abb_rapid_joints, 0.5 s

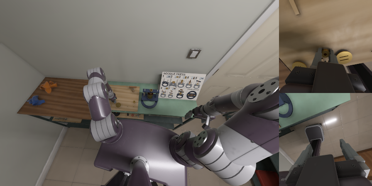R joints 28 -5 28 133 0 24 -28, 258 -292 332, 0 0 -100, 0 -100 0, 94. L joints 33 67 26 78 2 9 -52, 380 391 28, 0 -1 -100, -29 -96 1, 26. Torso joints 874. Camera 9 17 934, 51 12 -85, 23 -97 0
T_ROB_R: MoveAbsJ [27.8,-5.3,28.3,132.7,-0.2,24.4,-27.6], vmax, fine, tool0;
T_ROB_R: g_MoveTo 94.0;
T_ROB_L: MoveAbsJ [32.5,67.3,26.0,77.9,2.4,8.9,-52.0], vmax, fine, tool0;
T_ROB_L: g_MoveTo 26.0;
Set_torso [873.6];

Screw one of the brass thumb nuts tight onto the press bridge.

T_ROB_R: MoveAbsJ [27.9,-5.3,28.3,132.7,-0.2,24.4,-27.7], vmax, fine, tool0;
T_ROB_L: MoveAbsJ [30.9,55.2,26.8,87.7,1.5,10.8,-40.8], vmax, fine, tool0;
T_ROB_L: g_MoveTo 15.9;
